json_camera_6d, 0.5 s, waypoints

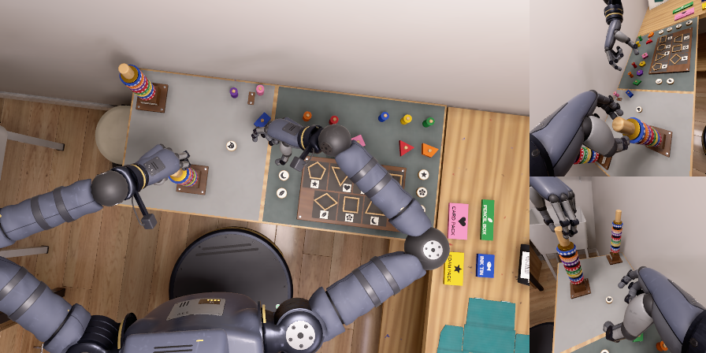R 5 -68 1211, -36 41 84, -69 -72 5, 45, tips 14 5 121, 15 89 123, 7 43 74, -10 40 66, -21 39 59. L -226 -13 1159, 0 7 100, -80 60 -4, 38, tips 15 -20 124, 24 -73 125, 7 -74 126, -10 -40 65, -22 -39 59. Base. Camera 1458, 0 -7 -100
{"right": {"position": [0.005, -0.068, 1.211], "rotation": [-0.623, 0.566, -0.539, -0.695, -0.718, 0.049], "gripper": 0.045, "thumb": [0.014, 0.005, 0.121], "index": [0.015, 0.089, 0.123], "middle": [0.007, 0.043, 0.074], "ring": [-0.010, 0.040, 0.066], "little": [-0.021, 0.039, 0.059]}, "left": {"position": [-0.226, -0.013, 1.159], "rotation": [0.605, 0.795, -0.054, -0.796, 0.603, -0.045], "gripper": 0.038, "thumb": [0.015, -0.020, 0.124], "index": [0.024, -0.073, 0.125], "middle": [0.007, -0.074, 0.126], "ring": [-0.010, -0.040, 0.065], "little": [-0.022, -0.039, 0.059]}, "base": [0.000, 0.000, 0.000]}

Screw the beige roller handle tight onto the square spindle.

{"right": {"position": [0.005, -0.068, 1.212], "rotation": [-0.623, 0.566, -0.539, -0.695, -0.718, 0.050], "gripper": 0.045, "thumb": [0.014, 0.005, 0.121], "index": [0.015, 0.088, 0.123], "middle": [0.007, 0.043, 0.074], "ring": [-0.010, 0.040, 0.066], "little": [-0.021, 0.039, 0.060]}, "left": {"position": [-0.225, -0.013, 1.158], "rotation": [1.000, 0.025, 0.000, -0.025, 0.997, -0.072], "gripper": 0.038, "thumb": [0.014, -0.020, 0.124], "index": [0.024, -0.073, 0.125], "middle": [0.007, -0.073, 0.126], "ring": [-0.010, -0.040, 0.066], "little": [-0.021, -0.039, 0.060]}, "base": [0.000, 0.000, 0.000]}
